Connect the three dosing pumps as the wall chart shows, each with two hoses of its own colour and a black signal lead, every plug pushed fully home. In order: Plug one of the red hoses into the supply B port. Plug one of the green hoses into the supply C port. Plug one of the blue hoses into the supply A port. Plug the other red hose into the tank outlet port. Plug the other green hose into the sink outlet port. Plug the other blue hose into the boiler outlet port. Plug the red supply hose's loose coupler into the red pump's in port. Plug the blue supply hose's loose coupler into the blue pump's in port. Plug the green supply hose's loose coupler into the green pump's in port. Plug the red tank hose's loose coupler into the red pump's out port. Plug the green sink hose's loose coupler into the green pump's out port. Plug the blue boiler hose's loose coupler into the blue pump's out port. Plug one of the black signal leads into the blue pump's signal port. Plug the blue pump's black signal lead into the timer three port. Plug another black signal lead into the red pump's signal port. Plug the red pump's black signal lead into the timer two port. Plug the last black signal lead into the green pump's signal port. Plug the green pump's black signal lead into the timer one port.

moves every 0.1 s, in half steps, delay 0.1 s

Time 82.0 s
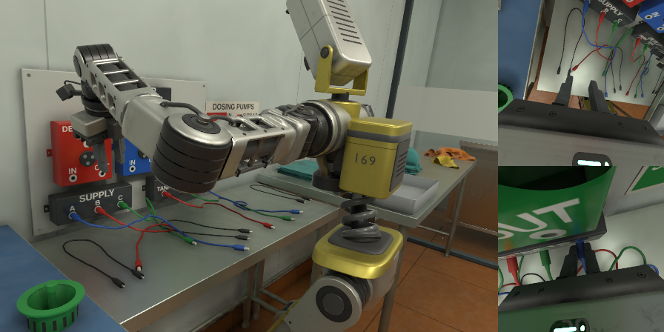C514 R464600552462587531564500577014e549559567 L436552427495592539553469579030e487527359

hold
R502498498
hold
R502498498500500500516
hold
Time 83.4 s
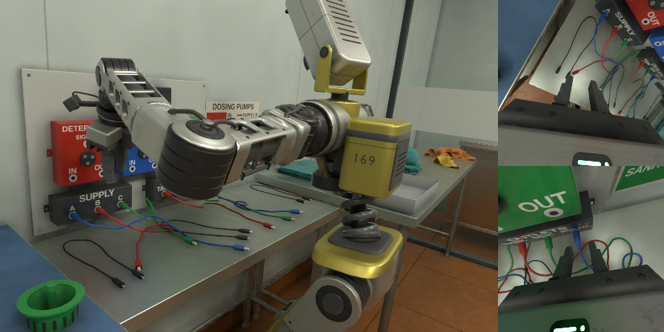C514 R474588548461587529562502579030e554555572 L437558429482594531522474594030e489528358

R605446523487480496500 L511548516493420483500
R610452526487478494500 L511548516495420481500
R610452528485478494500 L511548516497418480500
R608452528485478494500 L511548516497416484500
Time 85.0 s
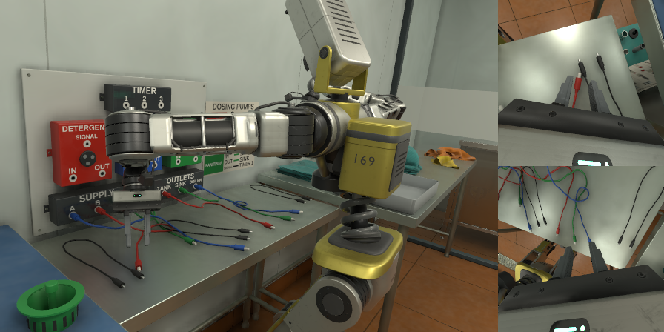C514 R550552566470593480516526595030e636518571 L445605441518586453406500465030e455531402

L500504500
hold
hold
L498524498
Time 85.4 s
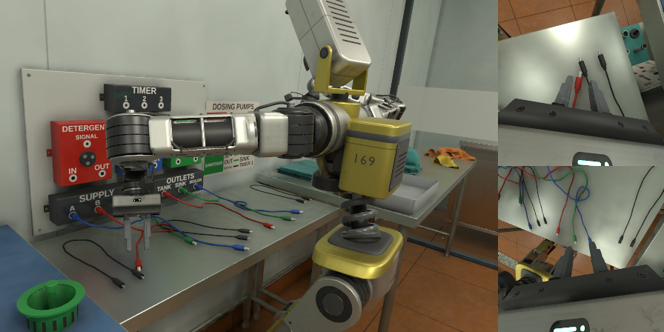C514 R550552565470593479516526595030e636518571 L445607441518586453406500465030e455532402

L498548498
L500550498
L500536500
L500520500
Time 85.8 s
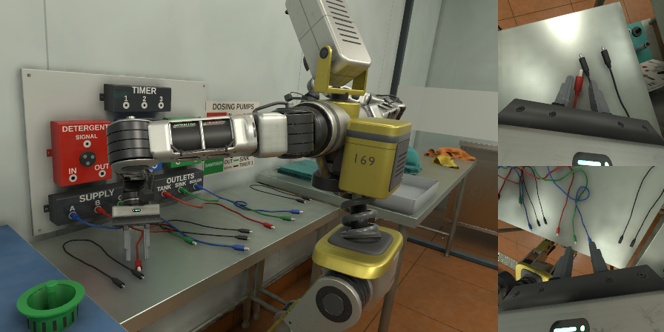C514 R550552566470593479516526595030e636518571 L445615440518586453406500465030e454536405

L498508500500500500469
hold
hold
hold
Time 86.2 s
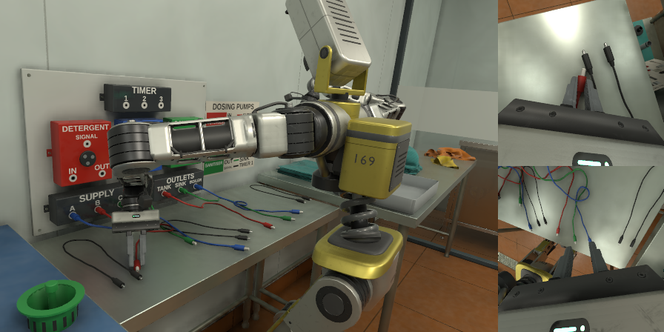C514 R550552566470593479516526595030e636518571 L445617440518586453406500465014e454537405

L500498500
L500480500
L500454500
L500420500
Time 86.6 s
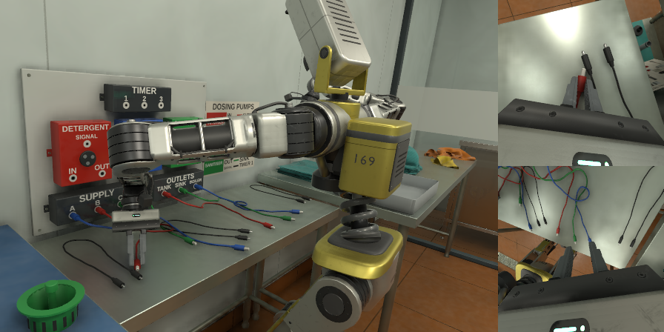C514 R550552566470593479516526595030e636518571 L445614440518586453406500465014e454535403

L500394500502500500500
L492378501504508501500
L484376503509520503500e509448472
L469394509521544505500e513454467
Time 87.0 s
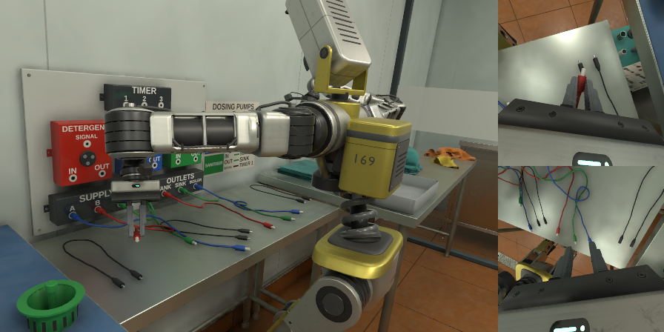C514 R550552565470593479516526595030e636518571 L444594440516588454405500467014e455528399

L454420514533566505500e518470461
R500500500 L446446519538580500500e521484456
L445462523537586494500e520492460
L447470525531590491500
